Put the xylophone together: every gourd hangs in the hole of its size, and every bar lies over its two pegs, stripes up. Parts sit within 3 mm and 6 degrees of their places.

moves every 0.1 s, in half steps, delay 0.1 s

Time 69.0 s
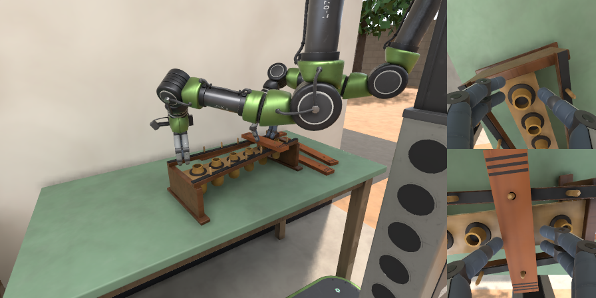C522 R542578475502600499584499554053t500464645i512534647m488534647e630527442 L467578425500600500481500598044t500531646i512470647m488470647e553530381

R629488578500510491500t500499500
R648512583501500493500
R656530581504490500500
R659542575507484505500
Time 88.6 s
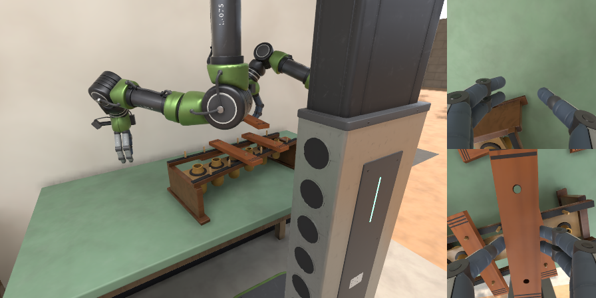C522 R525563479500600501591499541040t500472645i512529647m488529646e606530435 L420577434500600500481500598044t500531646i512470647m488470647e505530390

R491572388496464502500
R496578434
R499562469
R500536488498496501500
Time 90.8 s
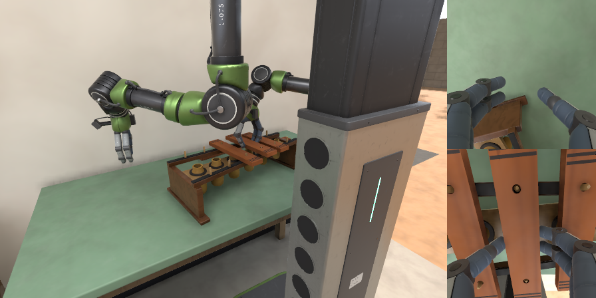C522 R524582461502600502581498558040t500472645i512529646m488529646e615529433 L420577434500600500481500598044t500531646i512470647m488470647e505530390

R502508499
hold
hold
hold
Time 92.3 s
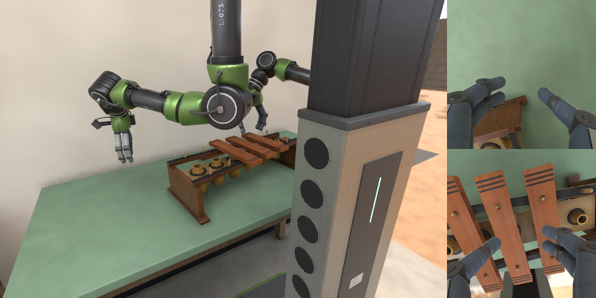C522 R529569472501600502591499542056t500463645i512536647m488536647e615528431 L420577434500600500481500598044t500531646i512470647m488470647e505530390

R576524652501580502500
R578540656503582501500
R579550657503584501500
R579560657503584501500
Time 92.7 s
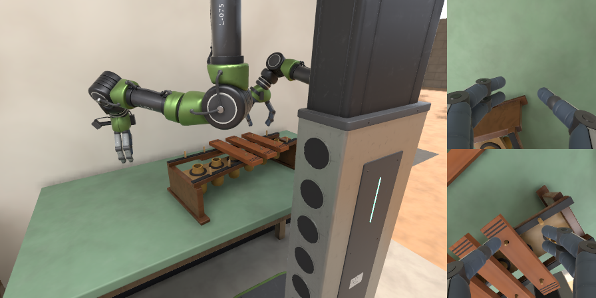C522 R540572495500600501600499501056t500463645i512536647m488536647e611529428 L420577434500600500481500598044t500531646i512470647m488470647e505530390

R579566657502584499500
R579572657502582499500
R580576655502582499500
R578580651503580501500
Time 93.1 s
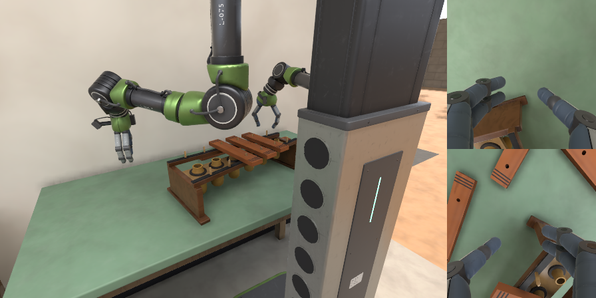C522 R551582519501600500591499458056t500463645i512536647m488536647e605530433 L420577434500600500481500598044t500531646i512470647m488470647e505530390

R577582649503578501500
R571584643502576499500
R566586633502570499500
R552582604502556499500
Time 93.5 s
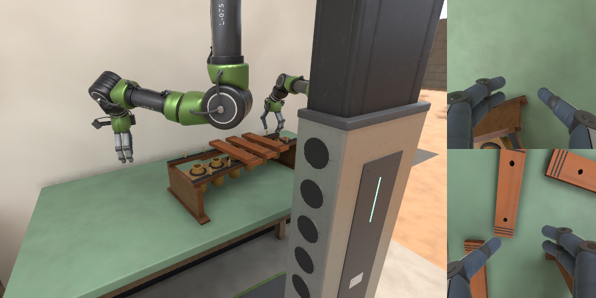C522 R564596544500600499563499422056t500463645i512536647m488536647e599529449 L420577434500600500481500598044t500531646i512470647m488470647e505530390

R537572571502538499500
R520550537
hold
R505510504
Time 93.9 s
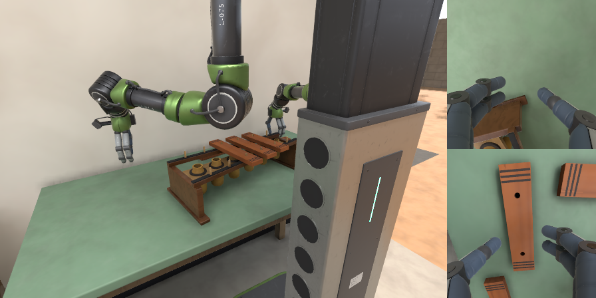C522 R568605553500600499549499413056t500463645i512536647m488536647e597528456 L420577434500600500481500598044t500531646i512470647m488470647e505530390

R502502499502502499500
hold
hold
hold
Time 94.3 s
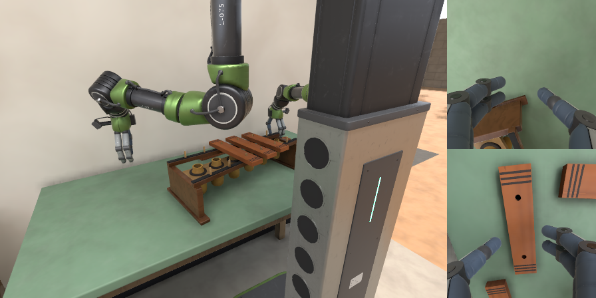C522 R568606554501600500548500412056t500463645i512536647m488536647e597528457 L420577434500600500481500598044t500531646i512470647m488470647e505530390

R502516499
R502532499501500502500
R502546499
R502550499
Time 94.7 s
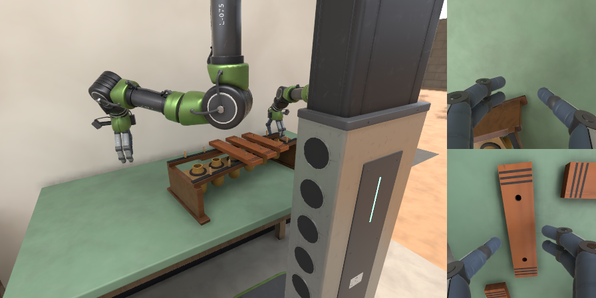C522 R568609554501600500548500412056t500463645i512536647m488536647e597528458 L420577434500600500481500598044t500531646i512470647m488470647e505530390

R500542500
R502532499
R501520497
R501510497
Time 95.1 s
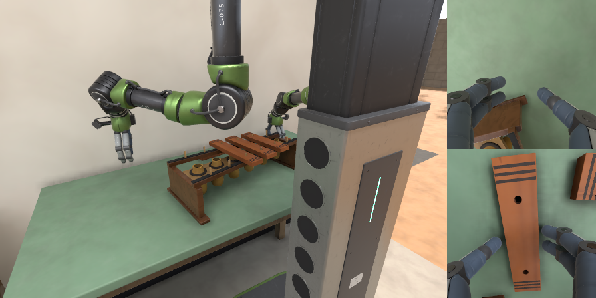C522 R568615554500600500548500412056t500463645i512536647m488536647e596527460 L420577434500600500481500598044t500531646i512470647m488470647e505530390

hold
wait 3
R502500499t500504500i500496500m500496500
Rt500505500i500495500m500495500
Ri500495500m500495500
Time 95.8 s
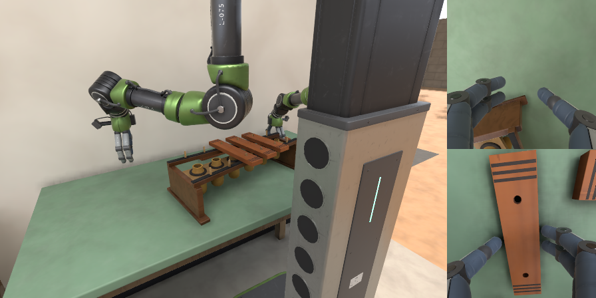C522 R568616554500600500548500412050t500466645i512533647m488533647e596527461 L420577434500600500481500598044t500531646i512470647m488470647e505530390

Rt500505500i500495500m500495500
Rt500505500i500495500m500495500
Rt500505500i500495500m500495500
Rt500503499i500497499m500497499
Rt500511497i500491498m500491498
Rt500519494i500485496m500485496
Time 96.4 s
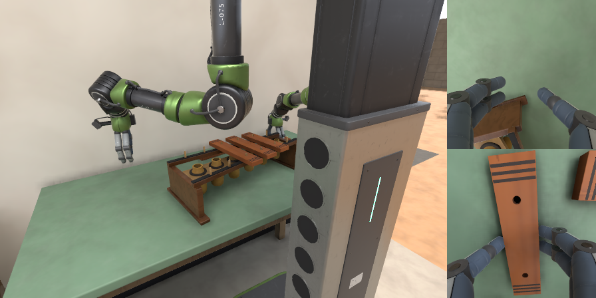C522 R569616554500600500548500412043t500470645i512529647m488530647e596527461 L420577434500600500481500598044t500531646i512470647m488470647e505530390

R499496498t500521493i500483495m500483495
R501474497t500521493i500482495m500482495
R501446497500498500500
R501406493500494500500
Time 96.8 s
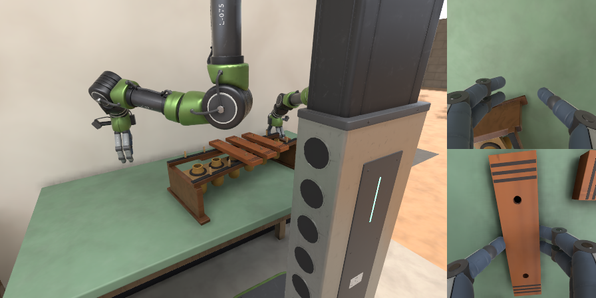C522 R568616554500600500548500412040t500472644i512529646m488529646e596527460 L420577434500600500481500598044t500531646i512470647m488470647e505530390

R498376483500488500500
R493360463500474500500
R489360433500456500500
R483376402500434500500
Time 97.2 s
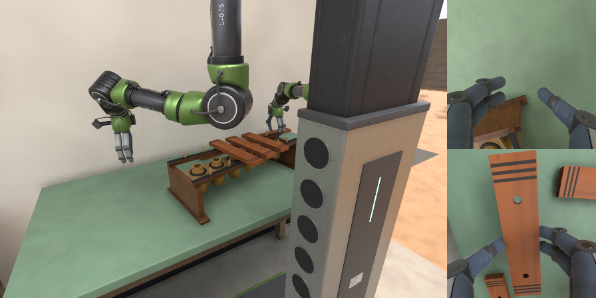C522 R568597551500600501555500417040t500472644i512529646m488529646e598529451 L420577434500600500481500598044t500531646i512470647m488470647e505530390

R479396377500416500500
R475416359498404501500
R471432347498396501500
R470444341498390501500
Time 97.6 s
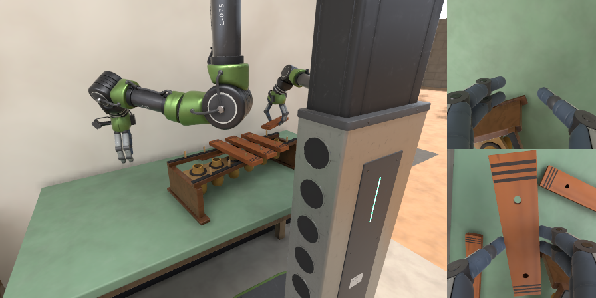C522 R565581533500600501584500446040t500472644i512529646m488529646e602530438 L420577434500600500481500598044t500531646i512470647m488470647e505530390

R469452339498388501500
R470456336498386501500
R470462336498386501500
R471472338498388501500
